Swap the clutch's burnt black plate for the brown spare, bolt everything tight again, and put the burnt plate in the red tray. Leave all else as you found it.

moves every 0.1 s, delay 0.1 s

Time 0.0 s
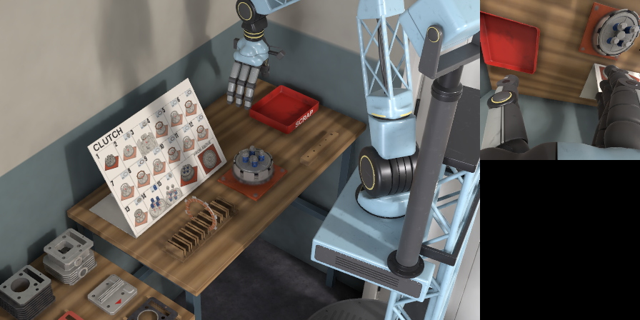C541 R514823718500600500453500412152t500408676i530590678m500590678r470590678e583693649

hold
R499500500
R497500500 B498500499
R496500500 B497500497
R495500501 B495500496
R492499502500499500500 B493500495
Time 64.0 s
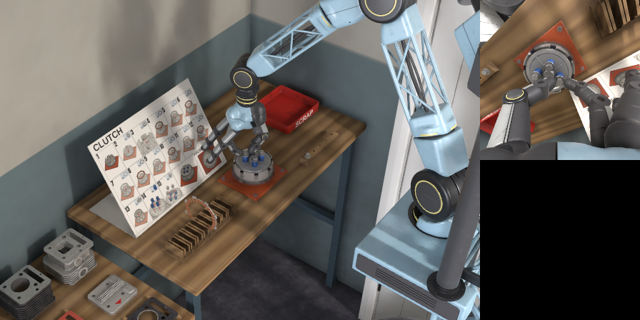C541 R508848670500600500402500482014t500480675i530621661m500517678r470621660e590703638

R500500501500551500500m500501500
R500499500500551500500r500501499
R500500499500551500500r500502498e491498487
R500500500500551499500i500505496
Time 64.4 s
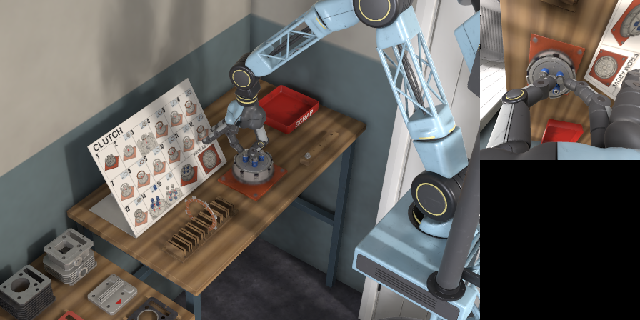C541 R508847670500600500415500552014t500480675i530621660m500518678r470623659e586702631

R500500500500551499500
R500500499500550500500r500503497
R501500500500549500500i500501499
R501500500500549500500
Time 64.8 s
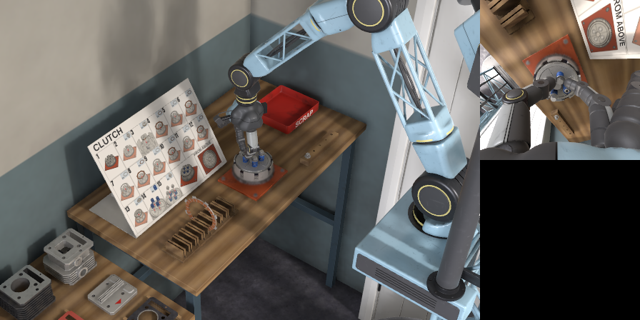C541 R508847670500600500470500595015t500480675i530625657m500518678r470622659e582701625

R499500500500549500500
R500500499500549500500
R500500500500549500500
R500500500500549500500
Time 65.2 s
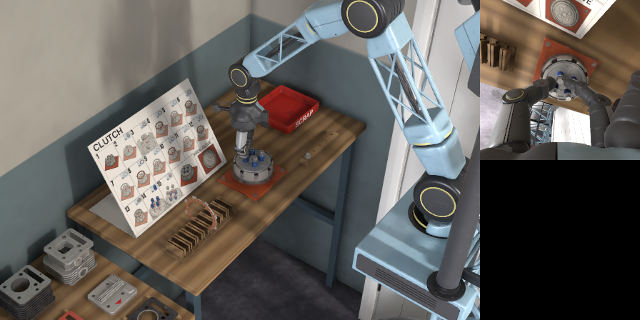C541 R509847670500600500539500592015t500480675i530625657m500518678r470622659e578701619

R500500500500549500500
R500500500500549500500
R500500500500549500500
R500501500500550499500
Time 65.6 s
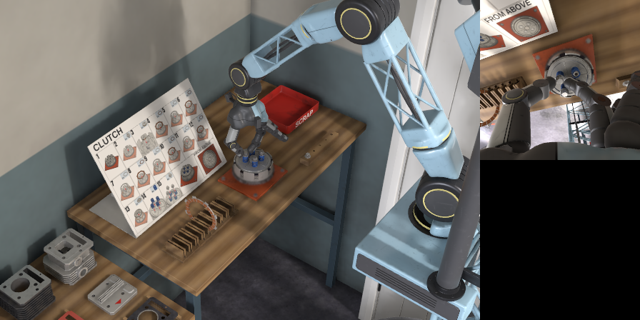C541 R508847670499600500589501546015t500480675i530625657m500518678r470622659e574701613

R500502500500550499500e489504487
R500504500500536499500
R500505500500517500500
R501504501
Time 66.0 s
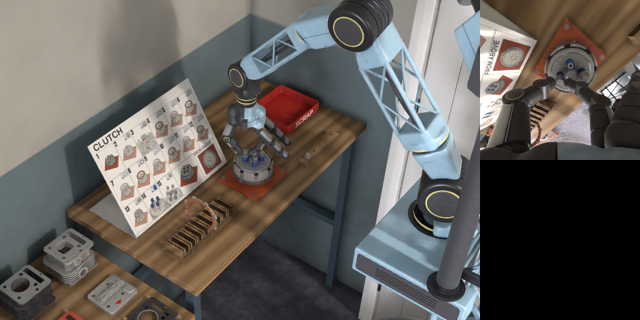C541 R508848670500600500599500489015t500480675i530625657m500518678r470622659e570702608

hold
R500500500
hold
hold
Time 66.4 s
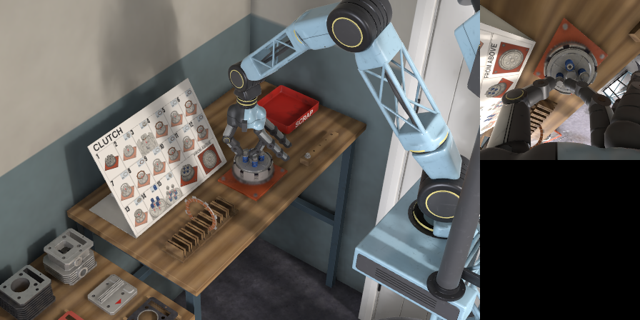C541 R508849670500600500599500488015t500480675i530625657m500518678r470622659e569703608

Rt500501500m500498500r500502498
R500499500t500504500m500496500
Rm500496500
Rm500499500r500503497
Rt500501500m500498499
R500500500500496500500t500503499i500496503m500492497r500501499
R500500500501480500500t500504498i500494505r500499501
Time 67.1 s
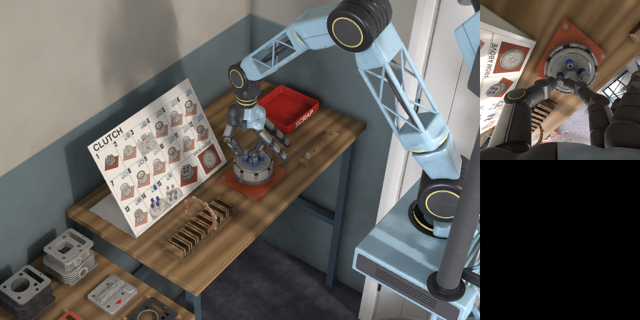C541 R508849670500600500599500488011t500482676i530625657m500516678r470621660e569703608

R500500500501461500500t500505498i500493506m500490497r500496503
R500500500500451500500t500506498i500492506m500490497r500495504
R500500500500449500500t500506498i500492506m500489496r500495504
R500499500500449500500t500507498i500492506m500489496r500493505
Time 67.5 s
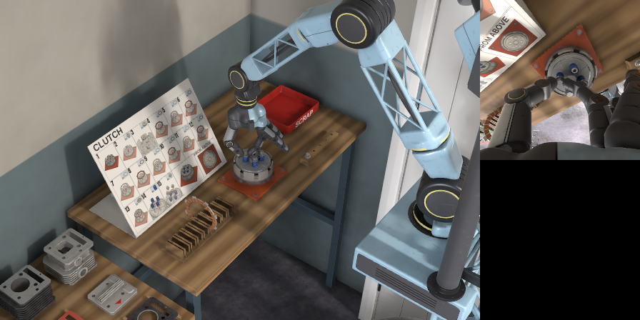C541 R508849670500600500595500532008t500483675i530618663m500514678r470617663e572702612

R500499500500448500500t500507497i500492505m500488495
R500500500499448500500t500508497i500492505
R500500500499449501500i500492505m500486495r500495503
R500500500500449501500i500492505r500494504
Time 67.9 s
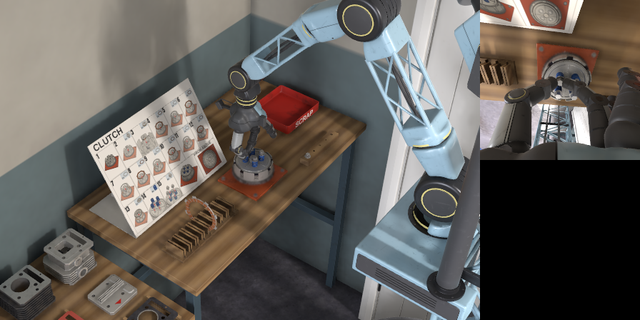C541 R508849670500600500548499587007t500484675i530608669m500514678r470610668e576702618

R500499500500449500500i500492505r500493504
R499500500500449500500e512501518
R500500500500449500500
R500500499500449500500t500509496i500499500r500496502
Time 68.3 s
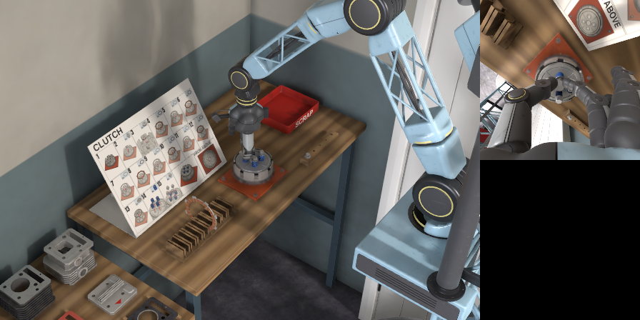C541 R508849670500600500478500598007t500484675i530599675m500514678r470603673e581701624

R500500499499449500500
R500500500499449500500m500486494r500496502
R500500500499449500500i500498501r500496502
R500500499500449500500
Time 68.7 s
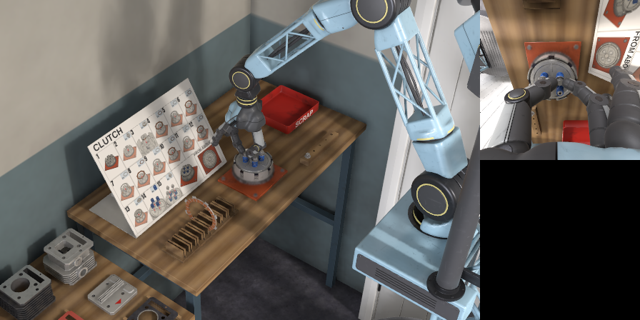C541 R508849670500600500419500559007t500484675i530598675m500514678r470600674e585702631

R500500499500449500500
R500500499500449500500
R500500499500448500500e511505521
R501500499500448500500
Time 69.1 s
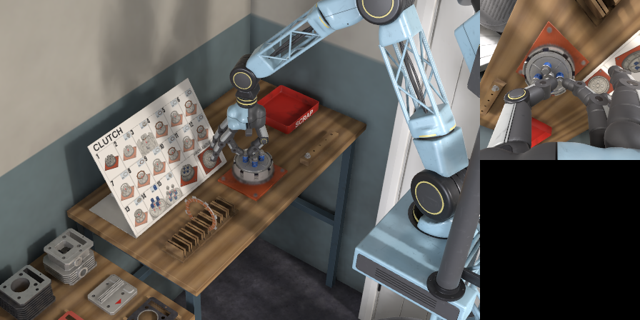C541 R508849670500600500400500490007t500484675i530596676m500514678r470597676e589703637

R501500499500449500500
R501500499500449499500
R501500499500449499500
R501500499500449500500
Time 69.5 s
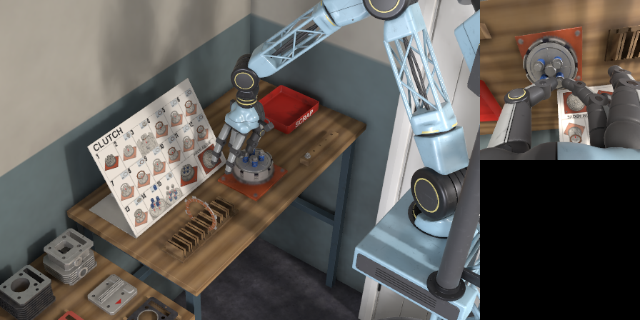C541 R508849670500600500432500426007t500483675i530596676m500514678r470597676e594706645

R501500500500449500500
R501500500500449500500e513512523
R500500500500449500500
R501500500500455500500
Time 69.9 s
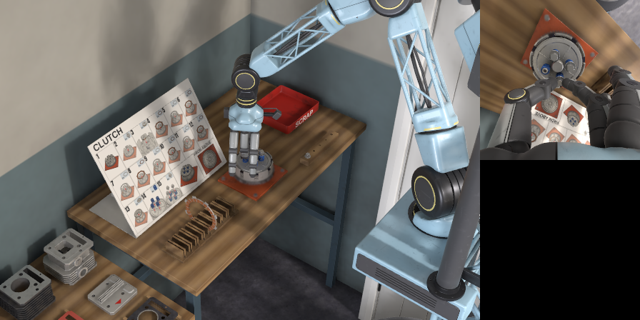C541 R508849670500600500499500400007t500483675i530596676m500513678r470597676e599709653

R500500500501473500500
hold
R500500500500499500500
hold
